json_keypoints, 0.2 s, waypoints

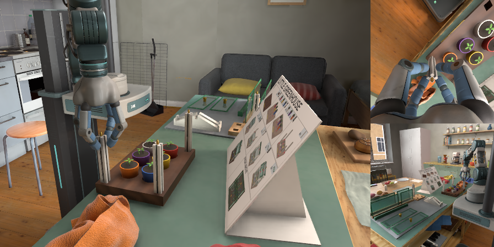R 358 -453 946, 1 0 -100, 100 8 1, 29, tips 0 -24 157, 24 0 157, 0 24 157, -24 0 157. Base. Camera 795 -989 1234, -35 87 -35, 93 38 1
{"arm": {"points": [356.5, -453.2, 1065.9, 333.6, -454.8, 945.7, 382.2, -451.0, 946.2], "thumb": [0.0, -24.0, 156.6], "index": [24.4, 0.0, 157.2], "middle": [0.0, 23.7, 157.1], "ring": [-23.5, 0.0, 156.9]}, "base": [0.0, 0.0, 0.000]}

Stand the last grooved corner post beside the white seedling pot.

{"arm": {"points": [357.6, -451.8, 1082.9, 333.5, -454.1, 962.8, 383.0, -450.2, 963.0], "thumb": [0.0, -24.1, 157.2], "index": [24.7, 0.0, 156.6], "middle": [0.0, 24.8, 157.5], "ring": [-24.1, 0.0, 156.8]}, "base": [0.1, 0.0, 0.000]}
